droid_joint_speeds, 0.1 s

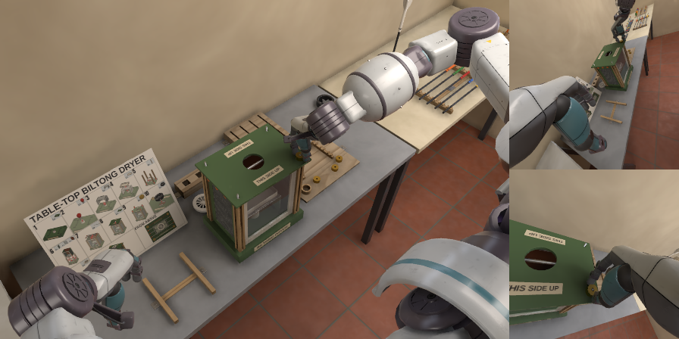R joints 100 40 -106 122 50 -93 116, 597 -112 299, 0 -1 -100, 86 -50 0, 1, tips 8 42 153, 34 73 155, 9 55 87. L joints 55 105 -50 114 122 -54 -41, 457 520 439, 0 0 -100, -70 71 0, 77, tips 21 -9 154, 30 -106 155, 6 -107 154. Torso joints 563. Base. Camera 11 572 1241, 50 -43 -75, -65 -76 0

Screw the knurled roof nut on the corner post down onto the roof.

[0.00, 0.00, 0.00, 0.00, 0.00, 0.00, 0.00, 1.00, 0.018, 0.001, -0.006, -0.021, 0.002, 0.000, 0.000, 0.000, 0.000, 0.00, 0.00, 0.00, 0.00, 0.00, 0.00, 0.00, 0.36, 0.000, 0.000, 0.000, 0.000, 0.000, 0.000, 0.000, 0.000, 0.000, 0.000, 0.000, 0.000, 0.00]
